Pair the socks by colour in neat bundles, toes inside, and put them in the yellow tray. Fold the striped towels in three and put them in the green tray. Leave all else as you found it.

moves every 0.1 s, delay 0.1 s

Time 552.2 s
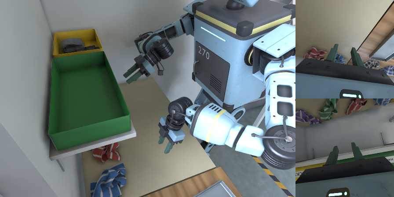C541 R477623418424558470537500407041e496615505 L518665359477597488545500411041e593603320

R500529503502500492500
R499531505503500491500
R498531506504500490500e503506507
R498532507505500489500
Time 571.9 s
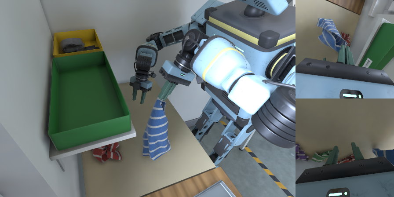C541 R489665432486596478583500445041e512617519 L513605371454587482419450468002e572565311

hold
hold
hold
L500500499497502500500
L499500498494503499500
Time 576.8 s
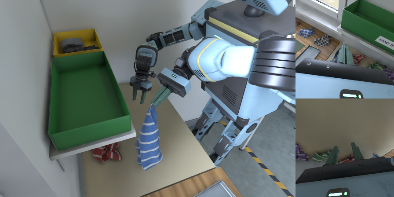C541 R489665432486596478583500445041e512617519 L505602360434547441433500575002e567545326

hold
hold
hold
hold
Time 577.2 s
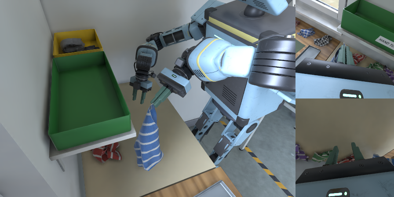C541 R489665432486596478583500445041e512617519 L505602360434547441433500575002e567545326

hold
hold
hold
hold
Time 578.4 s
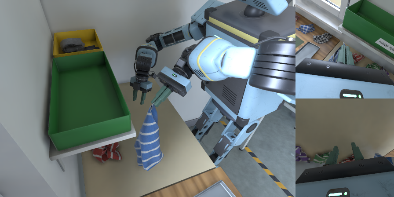C541 R490665431486597481578499438041e511618516 L506602360437551442429491569002e567547324

R502500495501511497503 L504499500512492504500
R503500495501513497500e497501490 L504500500513491503500e504503494
R504500495502513497500 L503500500513491503500
R503500496502510497500 L502500501511492503500
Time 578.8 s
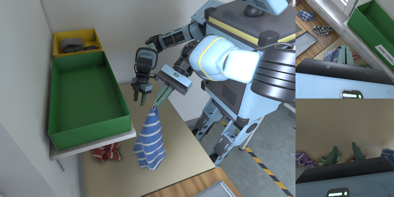C541 R491665428487598485565497424044e510619511 L508602360441559444421475556002e569548321

R502501496501508498500 L502500501509494503500
R501500497501508498500 L502500500508495502500
R502500497501507498500 L502500500508495502500
R502500497500507498500 L502500501508495502500
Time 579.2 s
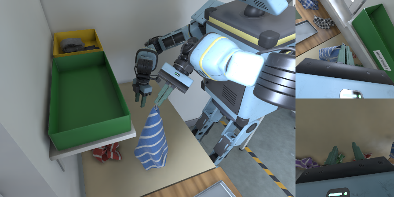C541 R492665427489599489555497416044e510620508 L509602361444564448418464544002e570550319

R502500497501508498500 L502500501508495502500
R502500497501508498500 L502500501508494502500
R501500497501508498503 L502500500508494503500
R502500498501508498500 L502499501509494503500
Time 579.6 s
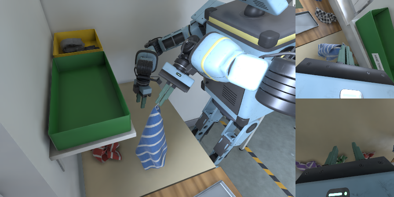C541 R493665425490599491544496410046e510621505 L510602361446568451416456532002e571552317

R502500497501507498500 L502500501509494502500
R502500497501508498500 L501499500508494502500
R502500497501508498500 L501500500508495502500
R502500497501508498500 L502500501509495502500
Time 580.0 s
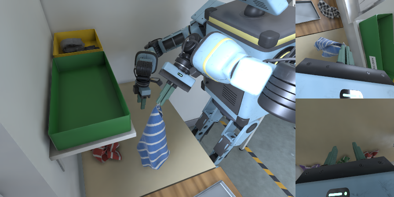C541 R493665424492600494532497405047e510622502 L510602361447572456416450519002e572554315

R502500497501508498500 L502500501509494502500
R502500498501508499500 L501499501508494502500
R502500498501508499500 L501499502508494503500
R502500498501508498500 L502500501509494503500
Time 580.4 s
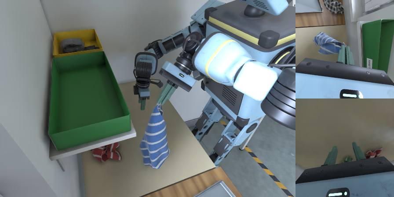C541 R494665423494600496520498402047e510623499 L511602362448576461417445504002e573556313

R502500497500508498500 L502500501509495502500
R502500497500508498500 L501499501508495502500
R501500498501508498503 L501499501508494502500
R501500498501507498500e497497496 L501500501508494502500e504501496
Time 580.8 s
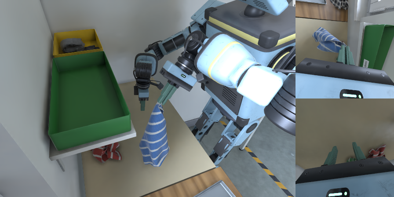C541 R495665422497600498508498400048e510624497 L512602362448579467419442490002e575558310

R501500498501507498500 L501500501508495502500
R501500498501507498500 L501499501508495502500
R503500498500508497500 L501499501508494502500
R503500497497509495500e501501501 L501499501511493503500
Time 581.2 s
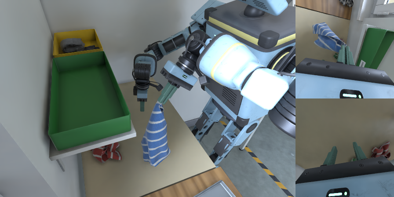C541 R496665421500600499497499400050e510624496 L512601363448581472422442476002e577559309

R504500496494509492500 L501499502513491504500
R505500495492510489500 L501499502512488503500
R506501495492511489500 L501499501510486502500
R505501496493509491500 L501499500507488502500
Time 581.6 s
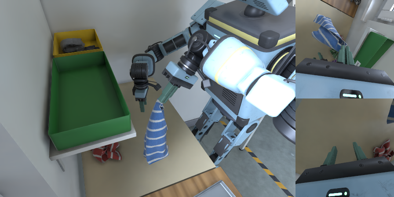C541 R498665419513599490481492402050e512626498 L513601363447582478431444454002e578562307

R504500497494507493503 L501499500505490502500
R503500497495506494500 L501499500505491502500
R503500497495506494500 L500500500505492502500
R503501497495506493500 L500500500505492501500
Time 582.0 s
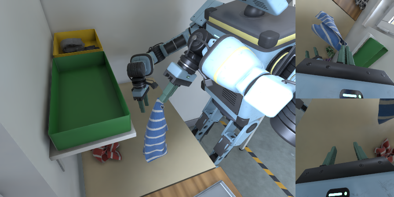C541 R500665418522595480469487406053e514629500 L513600363448583478441447440002e578562307

R503500497495506493500 L500499500505491501500
R503500497495506494500 L501499500506491502500
R503500497495507494500 L501499500506491502500
R503500497495507493500 L501499500505491501500
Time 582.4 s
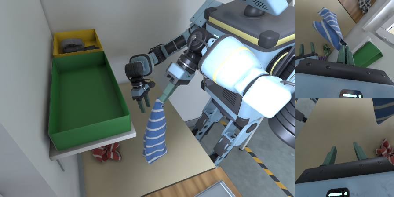C541 R501665416529591470459484410053e516631502 L513600363449583478451451428002e578563307

R503500497495506493500 L500500501505491501500
R503501498495506494500 L500500501505491502500
R503501498495507494500 L501499500505491502500e501498500
R503500497495507493500 L501499500506491502500
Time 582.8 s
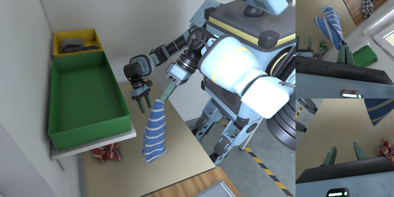C541 R503665415534585460448482417053e519634504 L513600363450584478463456418002e577563307

R503499497495506493500 L501499500506491502500
R504501497495506493500 L500500500506491501500
R502500498495506494500 L500499500505491501500
R502500498495506494500 L501499501505492501500
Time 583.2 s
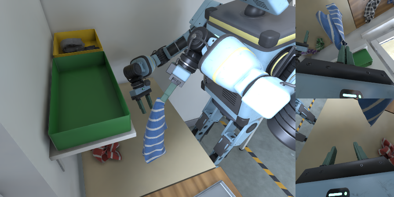C541 R504665414539578451438483424053e522637506 L514600363451584478476463410002e577564307

R503500498495507494503 L501499501505492502500
R503500498495506494500 L501500500505491502500
R502499497495506494500 L500500500505491501500
R503500497496506494500 L500499500505492501500
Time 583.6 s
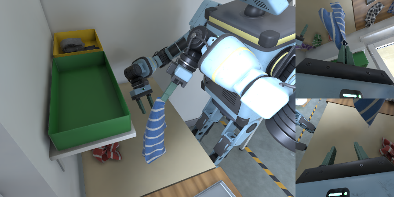C541 R505665413541570442429483431056e526639508 L514600364451585478489469405002e577565307

R502500498496506494500 L500499500505492502500
R503500498495506494500 L501499500505492502500
R502500498495506494500 L501500501505491501500
R503500498494507492500 L500500501507489502500
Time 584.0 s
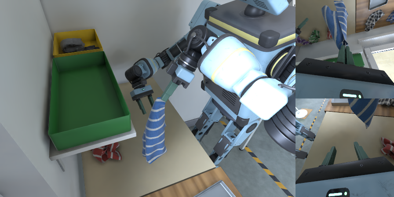C541 R506665412541562433422486439056e530642510 L514599364452585479501477403002e576566307

R503500497493509490500 L500499500508487502500
R503500497493510490500 L501499500508487502500
R502499497493509492503 L501499500507488502500
R503500498494508493500 L501499500507489502500e501499499
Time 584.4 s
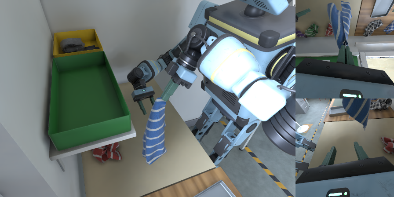C541 R507665411539549422413493452056e536646512 L514599364453586480520489403002e576567307

R502500498495507493500 L500499501506490502500
R502500498495505494500 L500499501505492502500
R501500499496504495500 L500499500504494501500
R501500499498503497500 L500500500503496500500
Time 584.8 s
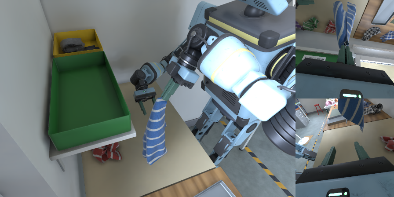C541 R508665410536540415408498460059e541649513 L515599364453586481534498406002e576567307

R500500500499502498500 L500500500501497500500
R500500500499501499500
L500500500
hold
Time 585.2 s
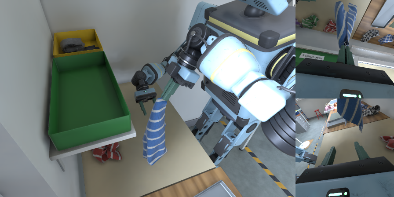C541 R509665410535537414407500463059e542649513 L515599364454587481537499407002e576567307

L500500500501500501500
hold
L500500500500500500500
hold
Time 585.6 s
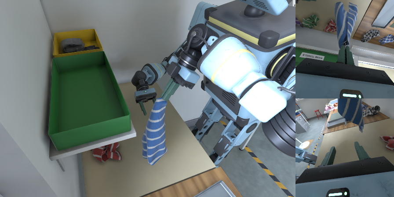C541 R509665410535537414407500463059e542649513 L515599364453586482537500407002e576567307

hold
hold
hold
hold
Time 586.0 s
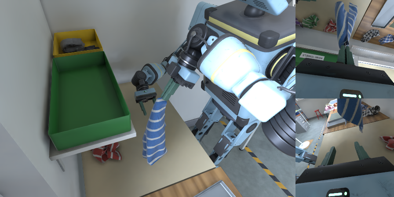C541 R509665410535537414407500463059e542649513 L515599364453587481537500407002e576567307

hold
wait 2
R502500499501499504500
R505500498501497507500
R506499498501496509500
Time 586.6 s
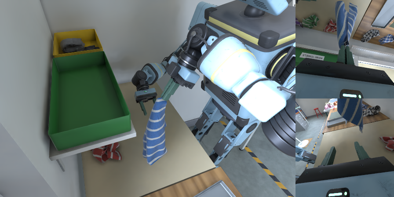C541 R510665410534540415408495461059e542649513 L515599364453586481537500407002e576567307

R506499497501496511500
R507499497502495512500
R508499496502494513500
R507499496502494514500
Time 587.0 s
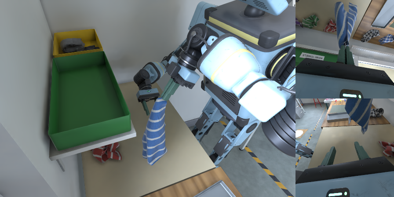C541 R513664408533547418414480454059e541648514 L515599364453587481537500407002e576567307

R507500496502494515500
R508499496502494516500
R508499495502494515500
R506499496502495513500
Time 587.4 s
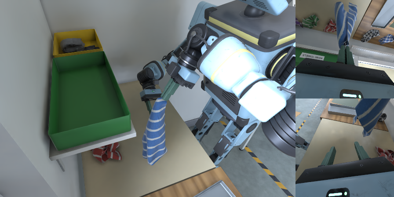C541 R516664406528556422425462445059e539647514 L515599364453587481537500407002e576567307

R505500497501496510500
R504500497501496509500
R504500497501496508500
R504499497501497508500
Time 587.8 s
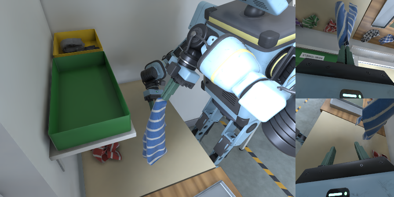C541 R518664405524561425435452440059e538647513 L515599364453587481537500407002e576567307

R504499497501497509500
R504500496502496509500
R504500497502496509500
R504499497501496509500
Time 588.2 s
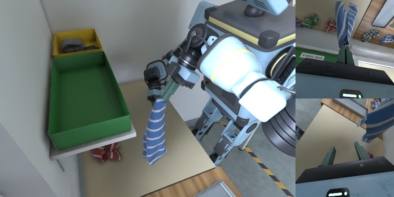C541 R520664404520566427446445436059e537647513 L515599364453587481537500407002e576567307

R504500497501496509500
R504500496501496509500
R504499496501497509500
R503499496501497509500
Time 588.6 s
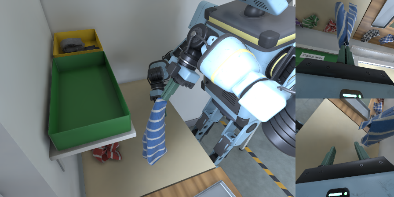C541 R522663402514569429458439433059e537646512 L515599364453587481537500407002e576567307

R504500497501496509500
R503500497502496510500
R503500496502496510500
R503499496501496509500
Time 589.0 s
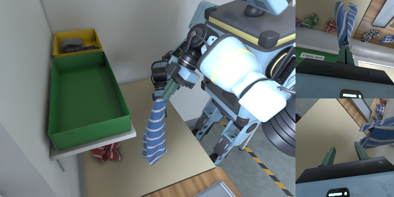C541 R523663401508572431472435429059e536646510 L515599364453587481537500407002e576567307

R503499496501497508500
R503499496501497509500
R503499496501496510500
R504500494502494512500
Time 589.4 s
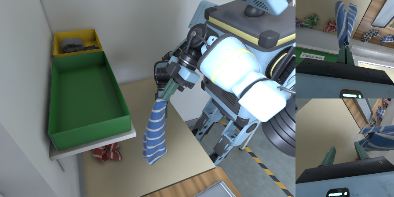C541 R525663399502573432485433428059e535646508 L515599364453587481537500407002e576567307

R505500492502494515500
R505499492502494517500
R504499492502493517500
R503499491502493515500
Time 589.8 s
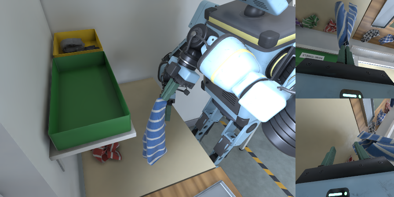C541 R527663395490574433509434426059e534647505 L515599364453587481537500407002e576567307

R503499491502494514500e494498491
R502500491502494515500
R501500490502494515500
R502500489502494515500
